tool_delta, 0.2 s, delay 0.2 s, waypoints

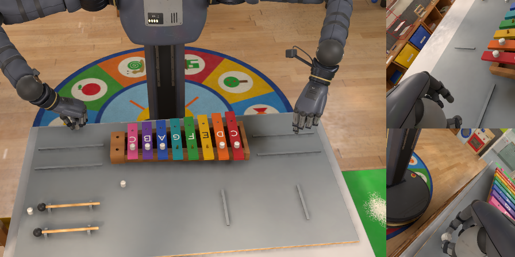R -363 1073 1085, -1 100 0, 94 1 35, 3, tips 15 34 124, 16 60 125, 7 44 70, -10 40 62, -21 39 56. L 315 964 980, 0 100 0, 49 0 87, 14, tips 15 -27 124, 15 -68 126, 6 -43 74, -10 -40 66, -22 -39 59. Camera 1104, 1 71 71, 100 -1 0

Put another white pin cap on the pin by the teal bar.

R448559454500501520497t501508498i500494499m500500496r500500497l500500497 L500500500500500500500t500500500i500500500m500500500r500500500l500500499
